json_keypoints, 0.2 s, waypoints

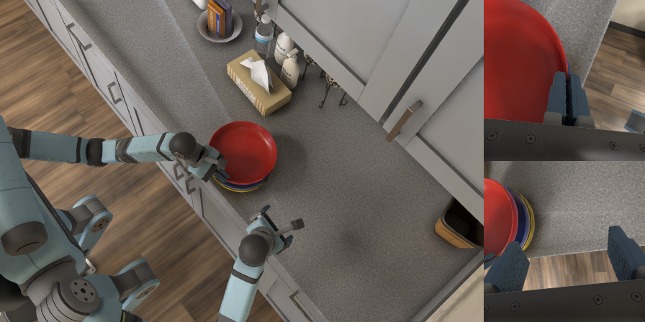R 582 -434 197, 65 19 -74, 0 -97 -25, 94. L 583 -203 107, 34 -61 -72, -94 -25 -24, 4. Camera 247 -610 1452, 28 28 -92, 77 -63 4
{"right": {"points": [504.1, -456.4, 285.4, 582.4, -378.9, 211.3, 582.1, -488.9, 182.9]}, "left": {"points": [541.9, -129.6, 193.1, 572.0, -205.6, 104.4, 594.2, -199.7, 110.0]}}

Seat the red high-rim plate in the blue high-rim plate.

{"right": {"points": [502.8, -455.2, 284.3, 582.3, -378.6, 210.8, 581.5, -488.0, 182.7]}, "left": {"points": [539.4, -128.3, 171.5, 572.8, -203.7, 83.8, 591.5, -198.7, 88.9]}}
